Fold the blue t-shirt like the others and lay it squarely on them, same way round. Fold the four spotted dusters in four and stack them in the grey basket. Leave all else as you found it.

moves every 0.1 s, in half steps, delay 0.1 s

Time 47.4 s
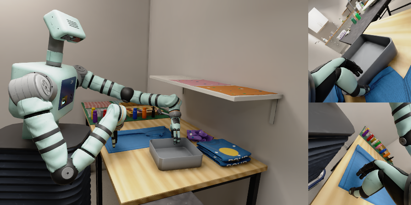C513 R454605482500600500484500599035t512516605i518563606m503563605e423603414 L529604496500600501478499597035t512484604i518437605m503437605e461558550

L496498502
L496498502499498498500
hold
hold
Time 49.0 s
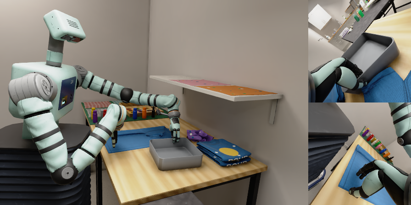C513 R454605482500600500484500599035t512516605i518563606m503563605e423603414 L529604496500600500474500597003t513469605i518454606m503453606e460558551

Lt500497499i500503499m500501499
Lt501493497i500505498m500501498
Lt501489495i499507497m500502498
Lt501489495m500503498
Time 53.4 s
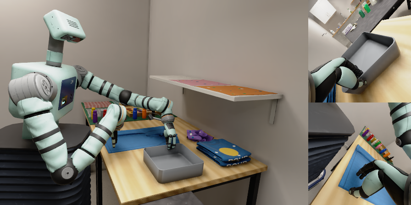C513 R454605482500600500484500599035t512516605i518563606m503563605e423603414 L521604476500600500461500592002t513469605i518455606m504454606e460561546

Lt500502500i500497500m500497500
L497496499t500508500i500491500m500492500
Lt500513500i500486500m500487500
Lt500513500i500486500m500487500
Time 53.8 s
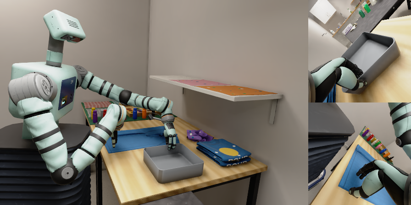C513 R454605482500600500484500599035t512516605i518563606m503563605e423603414 L521604475500600500461500592012t513473605i518449606m504448605e460561546

hold
hold
hold
hold
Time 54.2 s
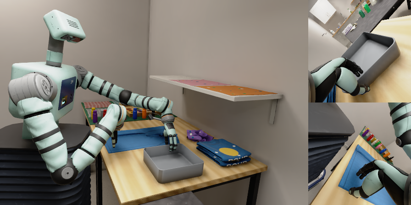C513 R454605482500600500484500599035t512516605i518563606m503563605e423603414 L521604475500600500461500592034t512484605i518437606m504437605e460561546

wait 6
L498494501
L498492501
L496490502
L496482502
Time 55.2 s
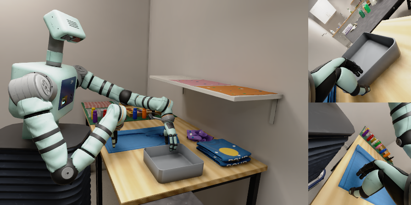C513 R454605482500600500484500599035t512516605i518563606m503563605e423603414 L521603475500600500461500592035t512484605i518437606m504437605e460560546

L498472501
L498464501
L497456499
L499462507500504500500
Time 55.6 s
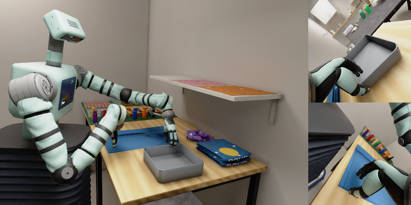C513 R454605482500600500484500599035t512516605i518563606m503563605e423603414 L521596475500600500461500592035t512484605i518437606m504437605e461557547

L502478523500512500500
L503488536500516500500
L505494541500516500500
L504496544500514500500
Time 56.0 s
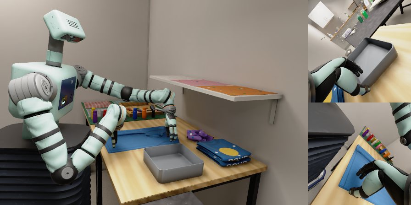C513 R455605482500600500484500599035t512516605i518563606m503563605e423603414 L522594482500600500471500596035t512484605i518437606m504437605e461556550

L504496544500512500500
L503500540500512500500
L503510536500512500500
L501518532500510500500
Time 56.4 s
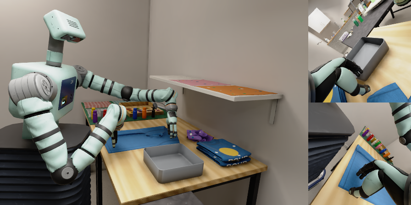C513 R454605482500600500484500599035t512516605i518563606m503563605e423603414 L524595492500600500481500598035t512484605i518437606m504437605e461556553

L501520526500506500500
L500518520500504500500
L499512512
L498504505502502499500
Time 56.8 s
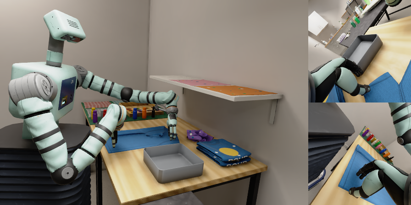C513 R454605482500600500484500599035t512516605i518563606m503563605e423603414 L524599496500600500484500599035t512484605i518437606m504437605e460558554

L498500501
hold
hold
hold
R498498501 L500500500500502500500
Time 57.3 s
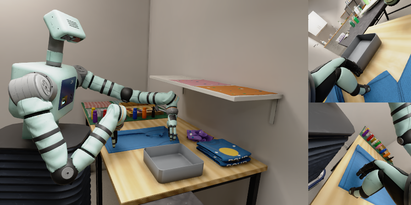C513 R454605482500600500484500599035t512516605i518563606m503563605e423603414 L525600496500600501484500599035t512484605i518437606m504437605e460558554

R498500501 L502506499500504500500
R496506500500498500500 L507514497500506500500
R496510500e497500493 L512522497500510500500
R497516499500498500500e498500490 L510530498500514500500
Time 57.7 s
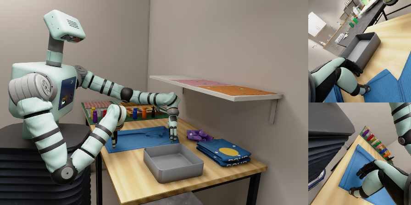C513 R454606482500600500483500599035t512516605i518563606m503563605e423603413 L526603495500600500488500599035t512484605i518437606m504437605e461557548

R497522499e492502493 L505536498500514500500
R497524499 L500536500500508500500
R498522501 L496528502
R498516501 L496520502
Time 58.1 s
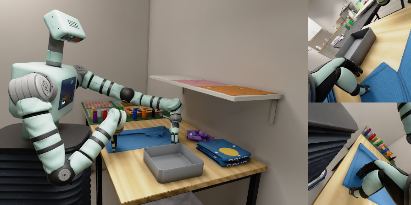C513 R454612482500600500483500598035t512516605i518563606m503563605e419604413 L528611495499600500496500600035t512484605i518437606m504437605e462557540

R498508501 L496510500
R498504501 L496502500
hold
hold
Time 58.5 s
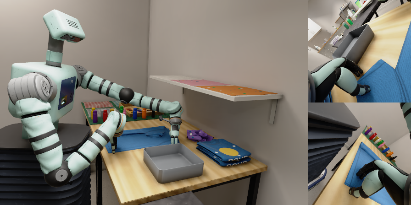C513 R454613482500600500483500598034t512516605i517562605m503562605e418604413 L528613495500600500496500600035t512485605i518437606m504437605e462556538

R499502503t500504500i500498500m500498500 L495500504t500495500i500505500m500503500
R498502505t500507500i500495500m500496500 L496500506t500493500i500507500m500505500
R499502507m500496500 L495500509i500507500m500505500
R498502505t500506499i500496500m500496500e509496496 L495500509t500494500i500508500m500505500
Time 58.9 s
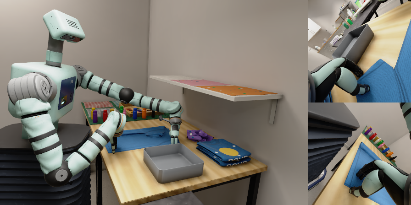C513 R454613483500600500483500598026t512520605i517559605m503559605e419605414 L528613496500600501496499600028t512481605i518442606m504441605e461557539

R498502505t500505500i500496501m500496501e513494490 L497500508t500495500i500507500m500505500
R498502505t500504500i500496501m500496501e512494492 L496500506t501495500i500508499m500505500
R498502505t500503500i500496500m500496500 L494500507t500495500i500508499m500506500
R498502505t500505500i500494500m500495500 L495500509t500495500i500507500m500506500
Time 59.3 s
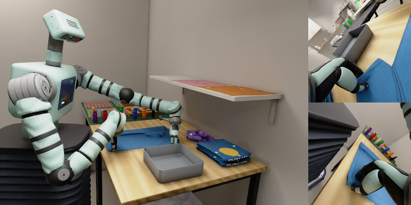C513 R454613485500600500483500598015t513525605i517553606m503554605e421603412 L528613497500600501496499600014t512476605i518451606m504447606e461557541

R498502505t500505500m500495500 L497500508t500495500i500505500m500506500
R498502505t500505500i500495500 L496500506t500495500i500507499m500506500
Rt500505500i500495500m500496500 L495500504t500495500i500507498m500506500
Rt500506500i500495500m500496500 Lt500495500m500506499
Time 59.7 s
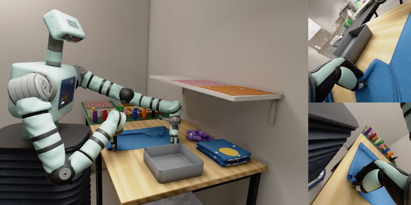C513 R453613486500600500483500598005t512530605i517547605m503548605e421603413 L528613499500600500496500600003t512470605i518457606m504454606e461557542

Rt501506500i500494500m500496501 Lt501494499m500506499
Rt501508499i500499499m500495500 Lt501498499i499502499m500506499
Rt501507499i500499499m500494500 Lt502485495i497512495m500505497
Rt501511497i500493498m500497499 Lt503473488i496519490m500509494
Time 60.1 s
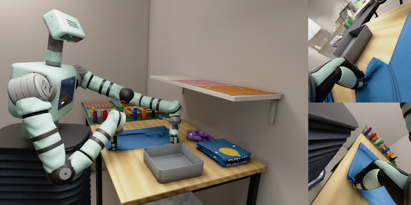C513 R453613486500600500483500598001t512531606i517545606m503544606e421603413 L528613499500600500496500600000t512471605i517458605m504458606e461557542

R500504500t503525490i499484493m501493496 Lt506464481i497525486m501511493
Rt505536482i498477488m501489493 Lm501511493
Rt506540479i497474486m501488493 Lt506465481
Li496524486
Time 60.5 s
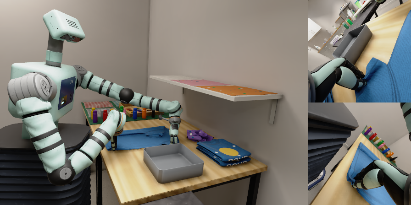C513 R453613486500600500483500598000t513532606i518544606m507543605e421603413 L528613499500600500496500600000t512469605i518459605m504459605e461557542

hold
hold
L495498502
R498502501 L494494505
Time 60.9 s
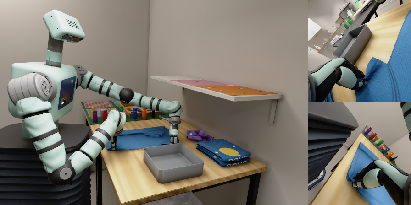C513 R453613486500600500483500598000t513532606i518544606m506544606e421603413 L528613499500600500496500600000t512469605i518459605m504459605e461558542

R497498503497500499500 L493486510499500498500
R494494507495500498500 L490476516497498499500
R493488510495500498500 L488468523495498498500
R492484512494500496500 L485464526495498498500
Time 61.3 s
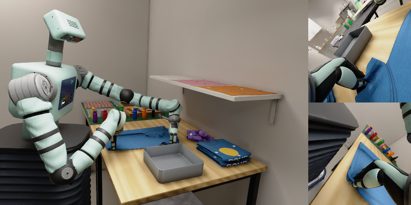C513 R453612487501600497483503598000t513532606i518544606m505544606e424603414 L527609502501600499495501600000t512469605i518459605m504459605e460560550

R491484513494500496500 L484464527496496500500
R492486512492500497500 L483466530496496500500
R492486512492498497500 L484464529495496498500
R494486511492498497500 L486464528495494498500e487496545
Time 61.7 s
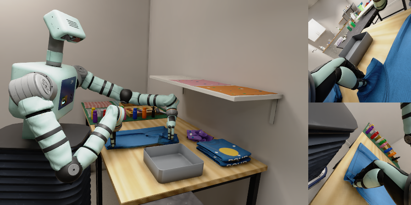C513 R452610490503600492483509598000t513532606i518544606m505544606e429601416 L524603508502600496493504600000t512469605i518459605m504459605e456561562

R492488512492500497500 L486466528493492499500e487494545
R492488512492500497500 L484466529493490499500e483498540
R492488512492498497500 L484468529493490499500e481500537
R492488512492498497500e529482511 L483472532493490499500
